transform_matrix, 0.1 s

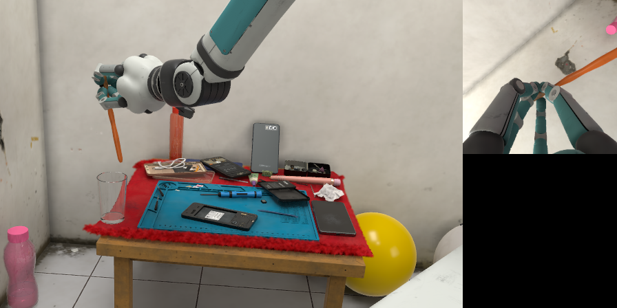R 833 33 269, 98 5 -19, -5 100 1, 19, tips 0 -11 146, 8 -1 149, 10 16 147, -11 20 147, -9 -3 151. Camera -4 525 460, 68 -66 -31, -68 -73 6
matrix: -0.195 -0.047 0.980 0.833 0.001 0.999 0.048 0.033 -0.981 0.010 -0.195 0.269; gripper: 0.019; thumb: 0.000 -0.011 0.146; index: 0.008 -0.001 0.149; middle: 0.010 0.016 0.147; ring: -0.011 0.020 0.147; little: -0.009 -0.003 0.151

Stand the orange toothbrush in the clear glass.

matrix: -0.149 -0.061 0.987 0.836 0.018 0.998 0.064 0.045 -0.989 0.027 -0.147 0.263; gripper: 0.003; thumb: 0.000 -0.007 0.144; index: 0.001 0.002 0.146; middle: 0.007 0.010 0.144; ring: -0.010 0.014 0.145; little: -0.001 0.003 0.146
